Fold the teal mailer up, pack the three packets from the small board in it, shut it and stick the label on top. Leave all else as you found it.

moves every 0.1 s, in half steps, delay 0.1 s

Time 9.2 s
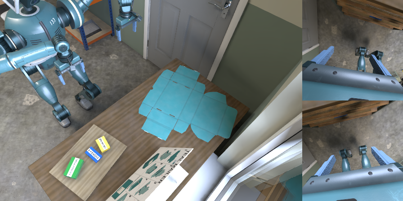C556 R410711429500600500431500428110e343661394 L475700503500600501430501428110e450648574

hold
B501501500
B503504500
B505508500
B508512499
B511516499
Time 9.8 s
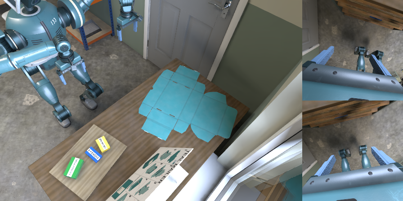C556 R413711430500600500431500428110e347661395 L478700504500600501430501429110e454648574

B513520499
B515523499
B517526499
B519529498
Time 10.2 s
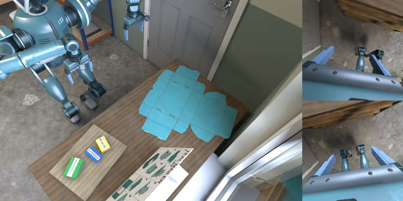C556 R423711432500600500431500428110e358661398 L488700506500600501430501429110e465648577

B521531498
B522533498
B523535499
B524537498
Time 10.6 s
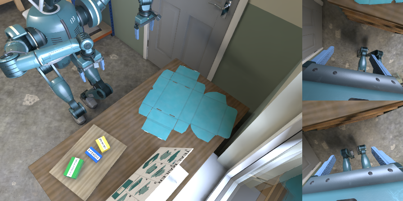C556 R439711435500600500430500428110e375661401 L505700509500600501429501429110e483648580

B525537498
B525537498
B525537498
B524537498
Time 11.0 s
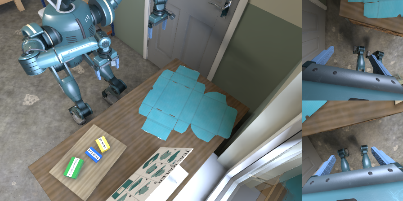C556 R458711439500600500430500429110e394661405 L524700512500600501429501430110e503648583

B524536498
B523535498
B522533499
B520531499
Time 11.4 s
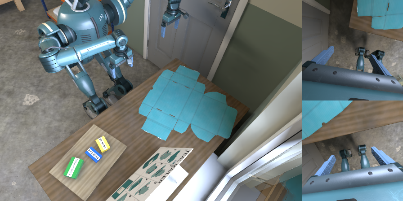C556 R476711442500600500429500429110e411661409 L543700515500600501429500430110e521648586

B518528499
B517525498
B515522499
B513519499
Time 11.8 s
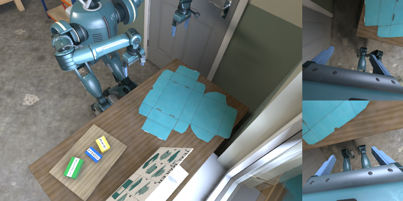C556 R490711445500600500429500430110e424661412 L557700517500600500428500430110e535648589

B510516499
B507512499
B505508500
hold
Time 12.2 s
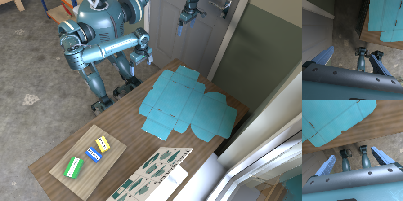C556 R498711446500600500429500430110e430661413 L565700519500600500428500430110e542648590

hold
hold
hold
hold
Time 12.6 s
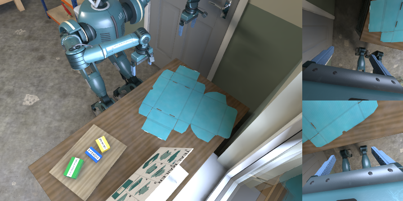C556 R498711446500600500429500430110e431661413 L565700519500600501428501430110e542648590

hold
R500500504502500500500
R504502510508502498500
R507502520516506497500
R509502528524508497500e496510494
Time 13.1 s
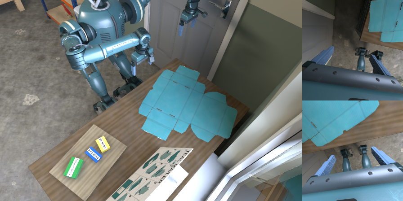C556 R499711448501600505428504431110e431662413 L565700519500600501428501430110e542648590

R513498537532510495500e494508494
R516494545538514496500e492512492
R520488551546518494500e492520490
R526478553552522492500e489524488
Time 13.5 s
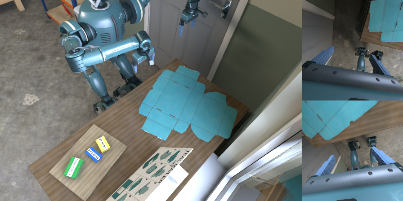C556 R502711457506595530422523441110e429665411 L565700519500600500428501430110e542648590

R532464551558526492500e491524488
R540450546564530495500e489530486
R549436536570536495500e487532485
R557424518574542497500e483532485
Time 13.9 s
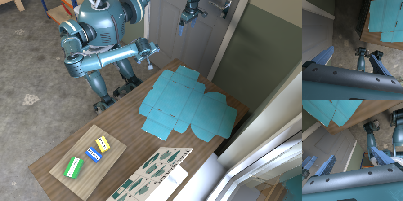C556 R510701467521572566415547476110e427671408 L565700519500600500428501430110e542648590

R564414497578548499500e481534485
R569408469582552501500e477538485
R575408437586558506500e481536487
R578414405588560510500e478532489
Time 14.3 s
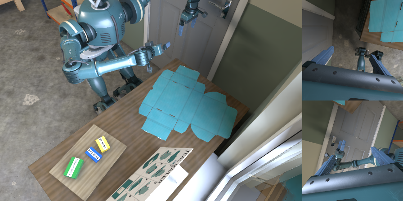C556 R524682464550525583417542537110e423678405 L565700519500600501428500430110e542649590

R575428377587564516500e480536489
R572448353589566520500e480534491
R563470342587566524500e484520495
R554496344583562527500e490510498
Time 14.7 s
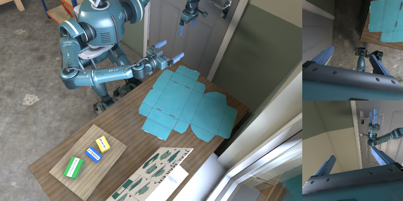C556 R540668436585487552447489584110e419684404 L565700519500600501428501430110e542649590

R542514358579558529500
R529536377573554533500
R520550399567550535500
R511558418561546535500e510486504
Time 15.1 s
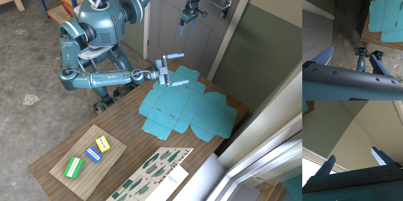C556 R548673406600493504493434574110e419683404 L565700519500600501428501430110e542649590

R499566436557544536500e512488504
R488574449554542538500e510488504
R478578461550538538500e510490502
R469584471546536538500e508492502
